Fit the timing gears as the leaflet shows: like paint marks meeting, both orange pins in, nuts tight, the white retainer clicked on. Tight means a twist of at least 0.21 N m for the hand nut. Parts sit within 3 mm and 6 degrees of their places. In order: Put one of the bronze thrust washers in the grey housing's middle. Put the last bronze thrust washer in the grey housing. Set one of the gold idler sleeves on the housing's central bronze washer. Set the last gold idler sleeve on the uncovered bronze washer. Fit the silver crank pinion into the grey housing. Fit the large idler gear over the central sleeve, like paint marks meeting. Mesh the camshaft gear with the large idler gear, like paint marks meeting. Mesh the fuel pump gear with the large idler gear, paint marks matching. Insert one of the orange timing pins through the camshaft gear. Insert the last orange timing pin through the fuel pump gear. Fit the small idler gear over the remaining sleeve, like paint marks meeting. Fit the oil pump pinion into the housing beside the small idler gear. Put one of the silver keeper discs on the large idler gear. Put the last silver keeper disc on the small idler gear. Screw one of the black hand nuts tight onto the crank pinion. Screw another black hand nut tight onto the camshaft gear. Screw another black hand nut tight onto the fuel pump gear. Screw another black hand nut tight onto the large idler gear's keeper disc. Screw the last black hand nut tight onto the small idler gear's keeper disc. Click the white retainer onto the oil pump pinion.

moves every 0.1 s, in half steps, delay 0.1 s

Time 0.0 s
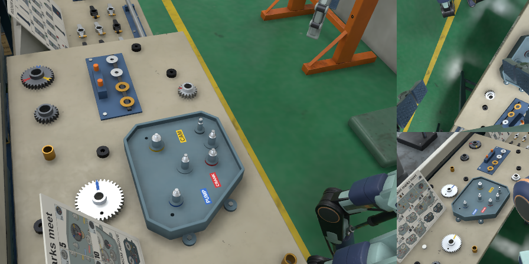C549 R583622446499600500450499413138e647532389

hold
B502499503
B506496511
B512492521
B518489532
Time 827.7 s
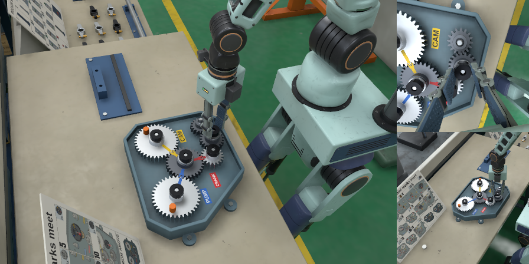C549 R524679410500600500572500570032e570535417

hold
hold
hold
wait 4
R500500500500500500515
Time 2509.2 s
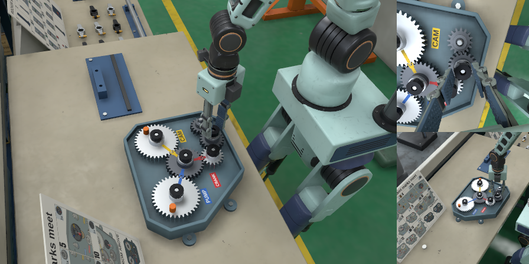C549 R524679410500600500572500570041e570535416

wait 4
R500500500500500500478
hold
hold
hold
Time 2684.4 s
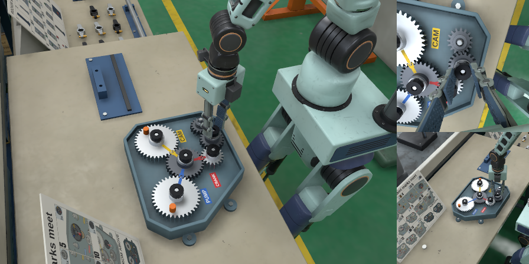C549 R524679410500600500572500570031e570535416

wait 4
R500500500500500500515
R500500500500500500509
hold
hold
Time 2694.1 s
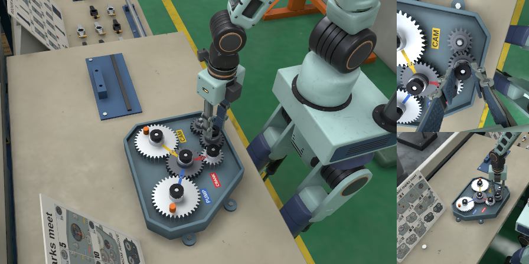C549 R524679410500600500572500570032e570535416

hold
hold
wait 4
R500500500500500500514
R500500500500500500509
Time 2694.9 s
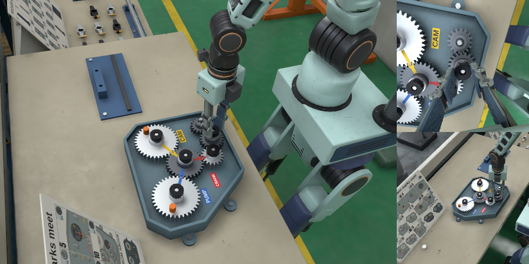C549 R524679410500600500572500570031e570535416

hold
hold
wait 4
R500500500500500500478
hold
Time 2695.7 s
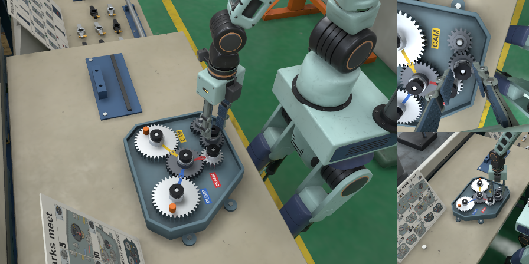C549 R524679410500600500572500570041e570535416

hold
hold
hold
hold
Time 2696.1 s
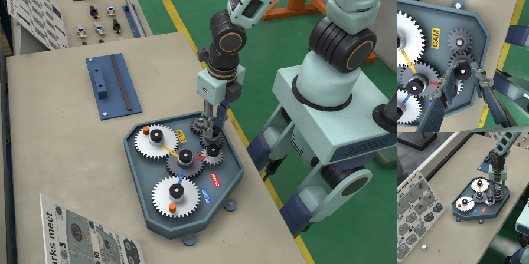C549 R524679410500600500572500570032e570535416

hold
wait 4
R500500500500500500515
R500500500500500500509
hold
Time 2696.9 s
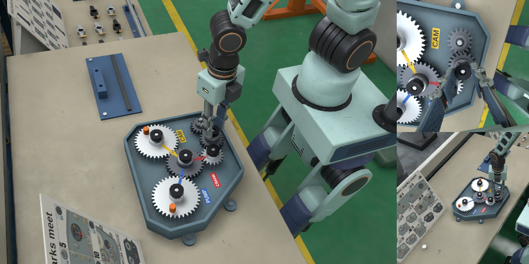C549 R524679410500600500572500570033e570535416

hold
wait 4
R500500500500500500478
hold
hold
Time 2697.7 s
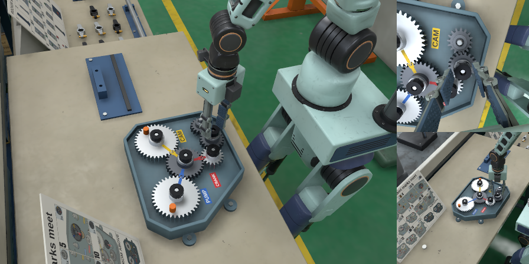C549 R524679410500600500572500570037e570535416

hold
hold
hold
hold
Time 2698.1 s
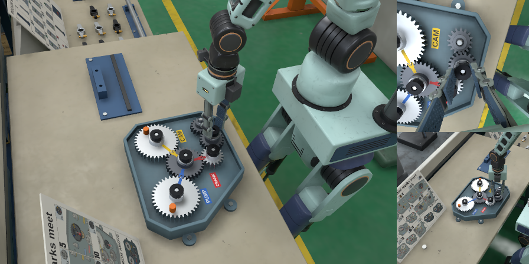C549 R524679410500600500572500570031e570535416

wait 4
R500500500500500500515
R500500500500500500509
hold
hold
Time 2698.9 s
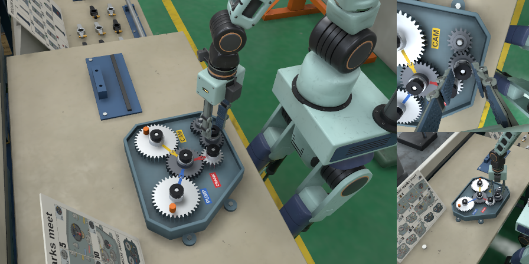C549 R524679410500600500572500570041e570535416

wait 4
R500500500500500500478
hold
hold
hold
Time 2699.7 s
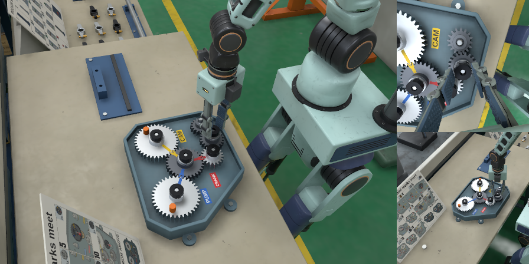C549 R524679410500600500572500570033e570535416

hold
hold
hold
hold
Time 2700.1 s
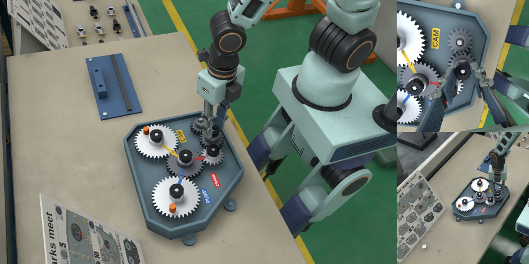C549 R524679410500600500572500570031e570535416

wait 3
R500500500500500500515
R500500500500500500509
hold
hold
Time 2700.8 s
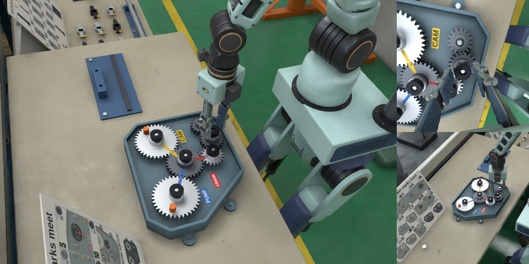C549 R524679410500600500572500570040e570535416

hold
hold
hold
hold
R500500500500500500478
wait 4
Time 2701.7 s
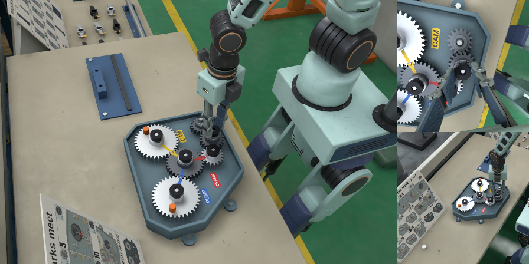C549 R524679410500600500572500570032e570535416

hold
hold
hold
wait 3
R500500500500500500515
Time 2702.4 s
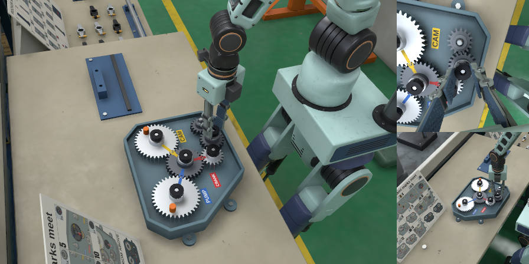C549 R524679410500600500572500570031e570535416

R500500500500500500509
hold
hold
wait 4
R500500500500500500478
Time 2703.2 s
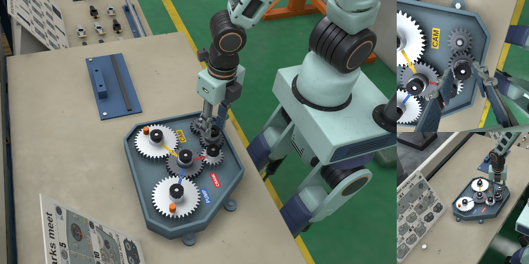C549 R524679410500600500572500570041e570535416

hold
hold
hold
hold
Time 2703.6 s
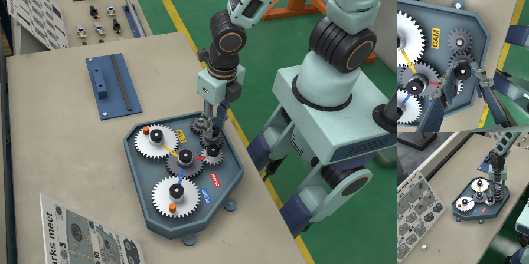C549 R524679410500600500572500570032e570535416

hold
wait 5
R500500500500500500515
R500500500500500500509
hold
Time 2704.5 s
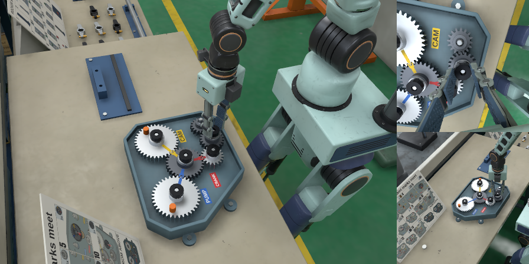C549 R524679410500600500572500570032e570535416

hold
hold
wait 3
R500500500500500500478
hold
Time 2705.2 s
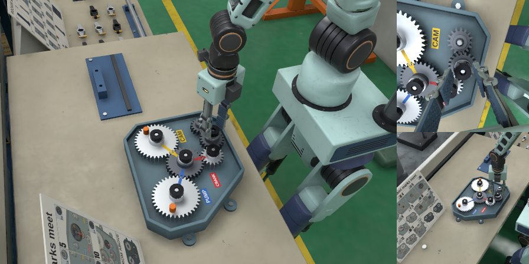C549 R524679410500600500572500570040e570535416

hold
hold
hold
hold
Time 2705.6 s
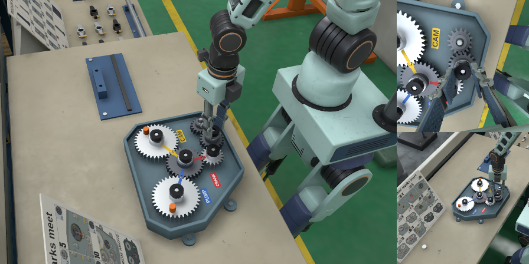C549 R524679410500600500572500570031e570535416

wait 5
R500500500500500500515
R500500500500500500509
hold
hold
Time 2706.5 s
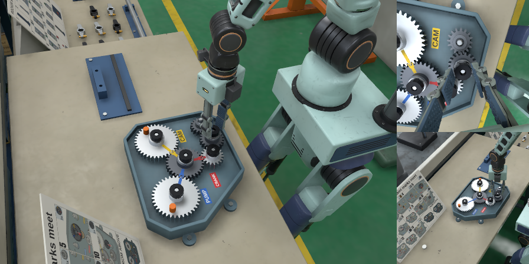C549 R524679410500600500572500570041e570535416

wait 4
R500500500500500500478
hold
hold
hold
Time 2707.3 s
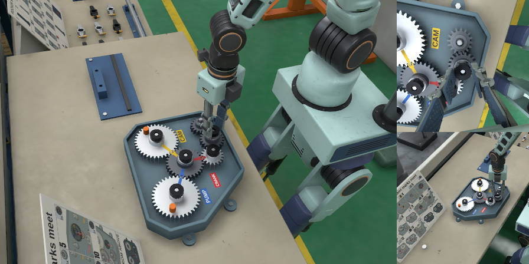C549 R524679410500600500572500570032e570535416

hold
hold
hold
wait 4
R500500500500500500514
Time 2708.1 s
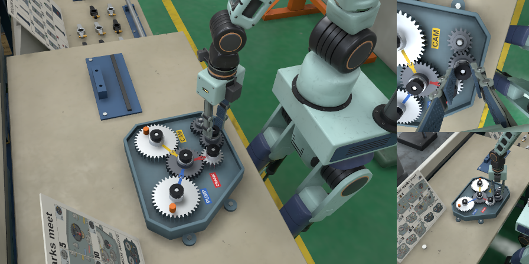C549 R524679410500600500572500570031e570535416

R500500500500500500509
hold
hold
hold
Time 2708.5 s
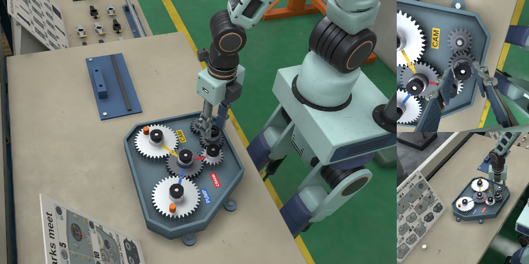C549 R524679410500600500572500570041e570535416

hold
hold
hold
R500500500500500500478
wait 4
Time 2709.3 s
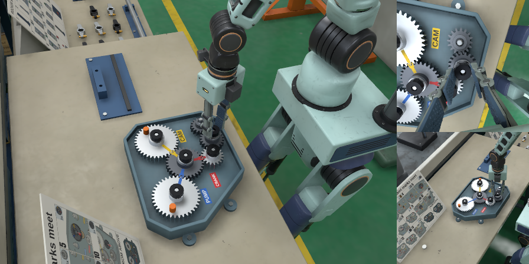C549 R524679410500600500572500570032e570535416

hold
hold
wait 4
R500500500500500500515
R500500500500500500509
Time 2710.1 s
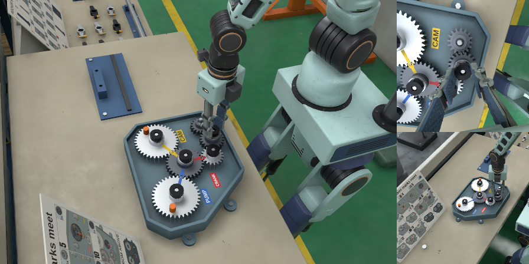C549 R524679410500600500572500570031e570535416

hold
hold
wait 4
R500500500500500500478
hold
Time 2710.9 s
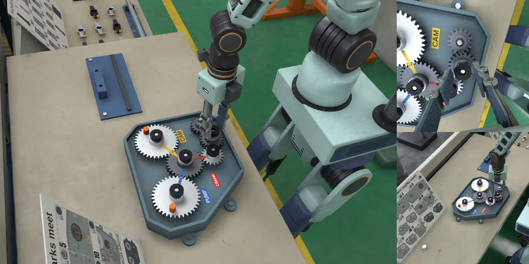C549 R524679410500600500572500570041e570535416

hold
hold
hold
hold
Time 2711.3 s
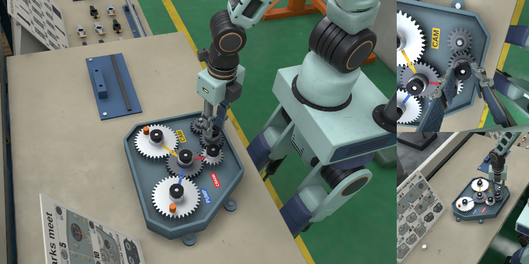C549 R524679410500600500572500570032e570535416

hold
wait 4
R500500500500500500515
R500500500500500500509
hold
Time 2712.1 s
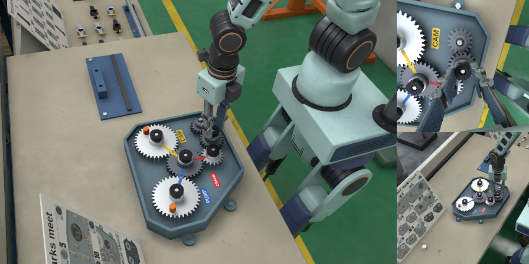C549 R524679410500600500572500570034e570535416

hold
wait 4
R500500500500500500478
hold
hold
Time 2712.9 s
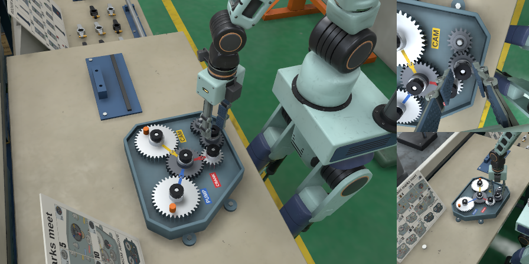C549 R524679410500600500572500570038e570535416

hold
hold
hold
hold
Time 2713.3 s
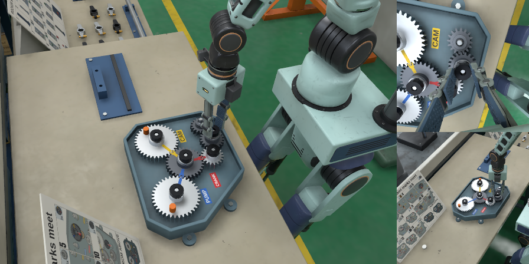C549 R524679410500600500572500570031e570535416

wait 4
R500500500500500500514
R500500500500500500509
hold
hold
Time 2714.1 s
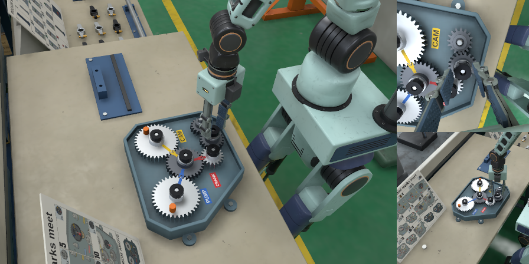C549 R524679410500600500572500570040e570535416

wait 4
R500500500500500500478
hold
hold
hold
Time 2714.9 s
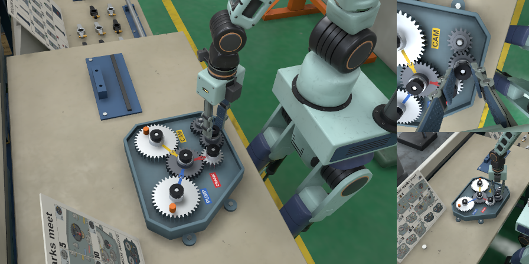C549 R524679410500600500572500570032e570535416

hold
hold
hold
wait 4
R500500500500500500514
